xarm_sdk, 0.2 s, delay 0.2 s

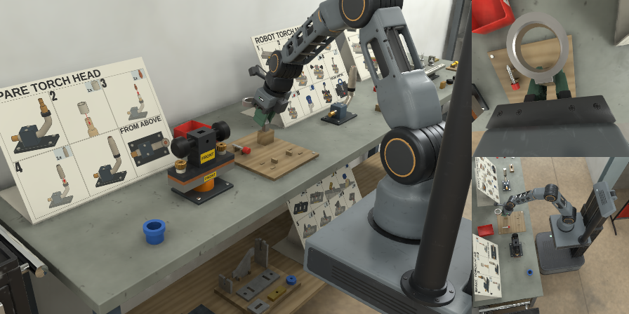R 573 -133 83, 39 0 -92, 0 -100 0, 18. Base. Camera -271 879 616, 61 -65 -45, -73 -69 1
arm.set_servo_cartesian([572.8, -132.5, 82.9, 179.9, -23.0, -0.2])
arm.set_gripper_position(160)
base.move(0.0, 0.0, 0.0)

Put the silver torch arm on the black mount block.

arm.set_servo_cartesian([570.8, -120.3, 159.3, 180.0, -23.1, -0.3])
arm.set_gripper_position(0)
